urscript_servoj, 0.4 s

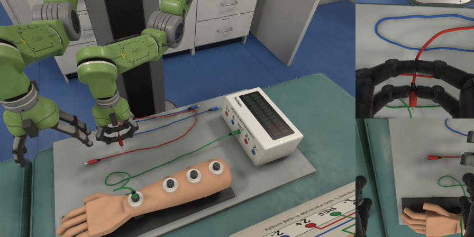R joints 16 -29 87 57 115 153 10, 441 -299 160, 0 0 -100, 0 100 0, 126, tips 18 -74 147, 18 74 147, -18 74 147, -18 -74 147. L joints -49 9 32 67 52 -138 11, 388 -154 61, 0 0 -100, 0 100 0, 0, tips 19 6 131, 18 -4 130, -18 -12 129, -18 9 129. Torso joints 635. Base. Camera 827 -140 612, -60 24 -76, 37 93 0
servoj([0.2716, -0.4999, 1.5128, 0.9911, 2.0121, 2.6771, 0.1706]) # right
rq_move(0) # right
set_thumb([0.018, -0.074, 0.147]) # right
set_index([0.018, 0.074, 0.147]) # right
set_middle([-0.018, 0.074, 0.147]) # right
set_ring([-0.018, -0.074, 0.147]) # right
servoj([-0.8505, 0.1562, 0.5599, 1.1680, 0.9160, -2.4058, 0.1906]) # left
rq_move(255) # left
set_thumb([0.019, 0.006, 0.131]) # left
set_index([0.018, -0.004, 0.130]) # left
set_middle([-0.018, -0.012, 0.129]) # left
set_ring([-0.018, 0.009, 0.129]) # left
set_torso([0.635])
set_base([0.000, 0.000, 0.0000])

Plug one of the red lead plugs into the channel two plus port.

servoj([0.2710, -0.4990, 1.5116, 0.9912, 2.0125, 2.6762, 0.1714]) # right
servoj([-0.8047, 0.1132, 0.6909, 1.0751, 0.9531, -2.4774, 0.6295]) # left
set_thumb([0.018, -0.014, 0.114]) # left
set_index([0.018, 0.023, 0.106]) # left
set_middle([-0.018, 0.015, 0.109]) # left
set_ring([-0.018, -0.018, 0.108]) # left
set_base([0.000, 0.000, 0.0001])
